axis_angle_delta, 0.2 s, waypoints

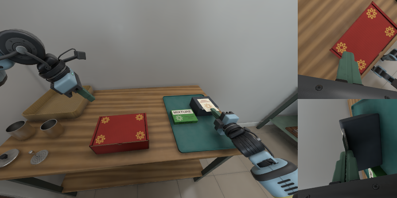R 558 -400 86, 99 0 -14, -14 0 -99, 0. L 527 195 249, 19 -32 -93, -86 -51 0, 0. Base. Camera 206 -7 499, 76 -7 -65, -9 -100 0

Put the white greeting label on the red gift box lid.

right position: -0.2 0.0 0.8; rotation: 0.44 0.88 0.18 0.3; gripper: 0.0
left position: 0.0 0.0 0.0
base: 0.0 0.0 0.0
